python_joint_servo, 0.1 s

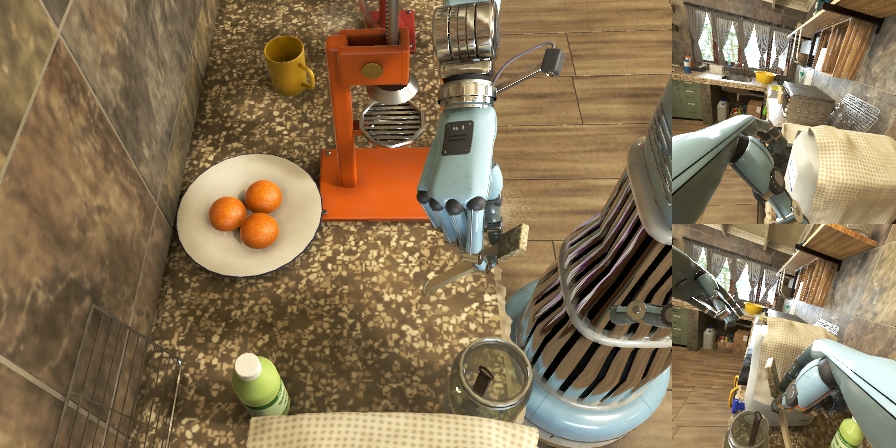R joints 99 27 -63 84 111 -45 14, 421 272 357, -37 23 -90, 34 94 10, 0, tips 17 73 127, 17 104 128, 7 68 74, -9 63 64, -21 62 56. L joints -52 94 95 142 68 -115 145, 311 449 415, 74 -2 -67, 5 -99 9, 108, tips 16 -23 126, 25 -155 127, 7 -155 127, -11 -156 122, -28 -156 103. Torso joints 461. Camera 545 629 983, 8 -53 -85, -100 -4 -7
right.servo_j([1.722, 0.473, -1.095, 1.462, 1.944, -0.783, 0.243])
right.gripper.move(0.000)
right.move_thumb(0.017, 0.073, 0.127)
right.move_index(0.017, 0.104, 0.128)
right.move_middle(0.007, 0.068, 0.074)
right.move_ring(-0.009, 0.063, 0.064)
right.move_little(-0.021, 0.062, 0.056)
left.servo_j([-0.914, 1.648, 1.666, 2.483, 1.194, -2.009, 2.534])
left.gripper.move(0.108)
left.move_thumb(0.016, -0.023, 0.126)
left.move_index(0.025, -0.155, 0.127)
left.move_middle(0.007, -0.155, 0.127)
left.move_ring(-0.011, -0.156, 0.122)
left.move_little(-0.028, -0.156, 0.103)
torso.move(0.461)

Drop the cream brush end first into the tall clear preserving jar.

right.servo_j([1.726, 0.437, -1.074, 1.452, 1.965, -0.725, 0.372])
right.move_thumb(0.016, 0.076, 0.126)
right.move_index(0.017, 0.100, 0.127)
right.move_middle(0.007, 0.067, 0.074)
right.move_ring(-0.010, 0.063, 0.064)
right.move_little(-0.020, 0.061, 0.056)
